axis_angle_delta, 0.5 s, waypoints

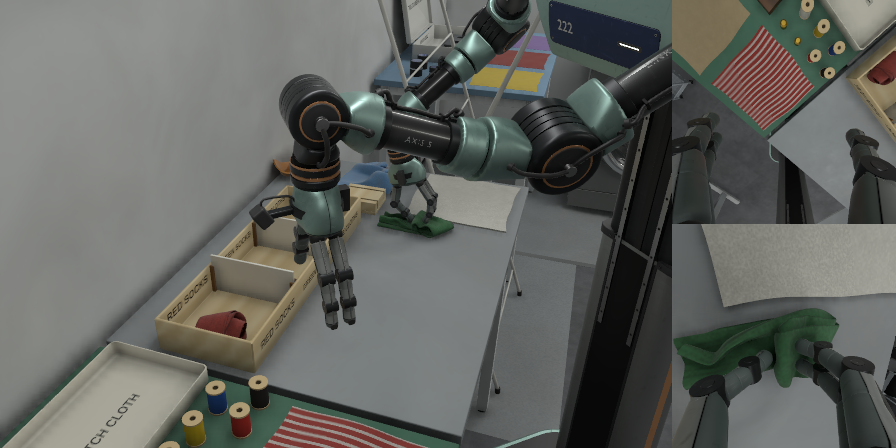R 159 -445 37, -21 21 -95, -68 67 30, 23, tips 0 -21 145, 12 19 147, -12 20 147. L 613 96 313, 0 0 -100, 0 -100 0, 126, tips 0 75 145, 12 -74 147, -12 -74 147. Base. Camera 850 755 800, -32 -81 -50, -93 38 -1

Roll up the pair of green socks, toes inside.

right position: 0.1 -0.2 0.1; rotation: -0.71 -0.71 0.00 14.0; gripper: 3.1; thumb: 0.0 -0.4 0.0; index: 0.0 0.5 0.0; middle: 0.0 0.4 0.0
left position: 0.0 0.0 0.0; rotation: -0.83 0.54 -0.13 0.1
base: 0.0 0.0 0.0
